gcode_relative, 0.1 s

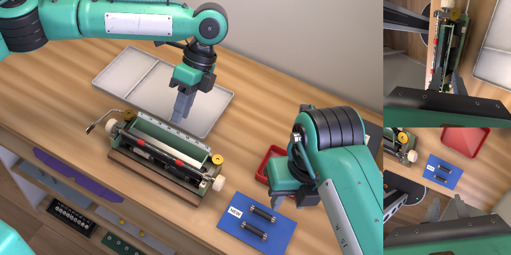R 459 -402 187, -1 0 -100, 59 -81 -1, 34. L 558 -120 133, -47 0 -88, 88 0 -47, 24. Base. Camera 102 -382 812, 52 27 -81, 51 -86 5

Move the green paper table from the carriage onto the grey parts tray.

T1 G91 G1 X3.7 Y1.9 Z-2.5 A-0.3 B-0.2 C-8.6 S33.7
